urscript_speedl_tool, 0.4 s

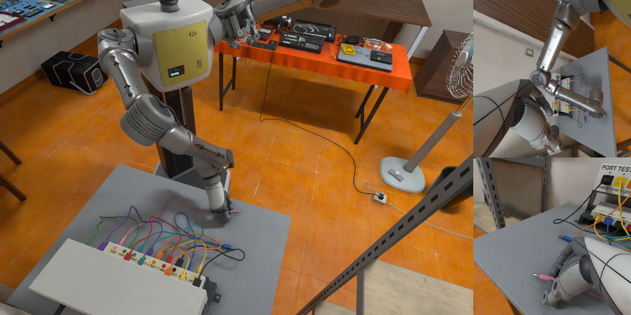R 19 921 506, 44 90 2, -3 3 -100, 0, tips 18 38 122, 19 63 123, 7 47 80, -11 43 71. L 38 357 722, 31 86 -40, 87 -8 49, 9, tips 17 -32 122, 18 -69 122, 7 -47 79, -11 -43 70. Base. Camera 923, 3 76 65, 100 -4 0

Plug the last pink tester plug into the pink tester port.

speedl(in_tool([0.000, 0.000, 0.000, 0.00, 0.00, 0.00]), a=5) # right
rq_move(254) # right
set_thumb([0.001, 0.017, -0.006]) # right
set_index([0.004, -0.015, -0.011]) # right
set_middle([0.002, 0.000, -0.006]) # right
set_ring([0.000, 0.000, -0.003]) # right
speedl(in_tool([0.000, 0.000, 0.000, 0.00, 0.00, 0.00]), a=5) # left
rq_move(229) # left
set_thumb([0.001, 0.000, 0.001]) # left
set_index([0.001, -0.001, 0.001]) # left
set_middle([0.000, 0.000, 0.000]) # left
set_ring([0.000, 0.000, 0.001]) # left
set_base([0.000, 0.000, 0.000])
